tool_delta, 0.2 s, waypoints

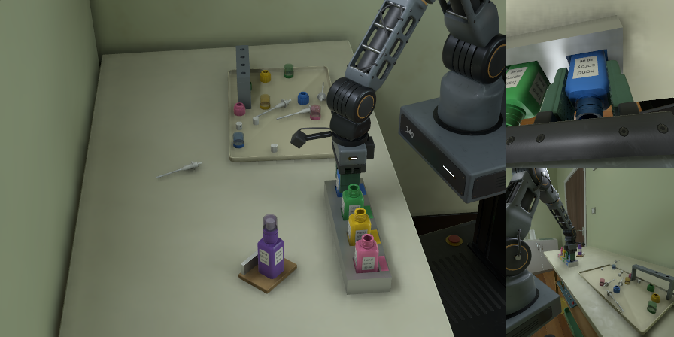R 161 1020 1368, 0 100 0, -7 0 100, 37. Base. Camera 1082, -2 58 81, 100 3 0

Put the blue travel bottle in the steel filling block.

R499500497499500500515 B500500500
